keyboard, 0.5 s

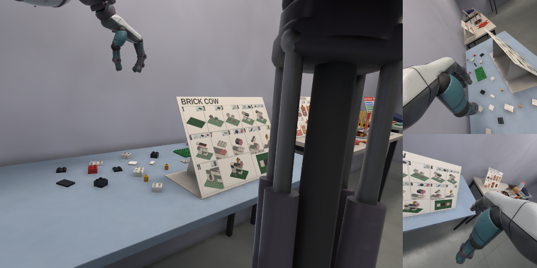R 432 37 749, 0 100 0, 10 0 99, 119, tips 21 -14 152, 30 130 154, 6 130 155. L -263 -1 920, 2 100 0, -63 1 -77, 57, tips 21 -19 153, 30 -96 155, 6 -96 154. Base. Camera 394, 2 24 97, 100 -9 0

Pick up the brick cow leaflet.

B 97 -84 2.4
